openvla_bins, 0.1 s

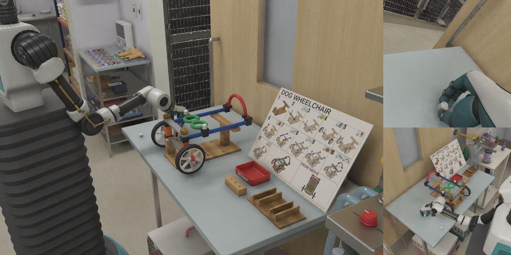R -64 -10 1738, 13 85 51, 60 -48 64, 8, tips 15 34 124, 23 58 126, 6 57 125, -10 40 63, -21 39 57. Base. Camera 734, -5 -91 -42

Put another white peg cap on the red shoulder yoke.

127 123 126 128 128 128 0 128 128 128 128 128 128 128 128 128 128 128 128 128 128 128 128 128 128
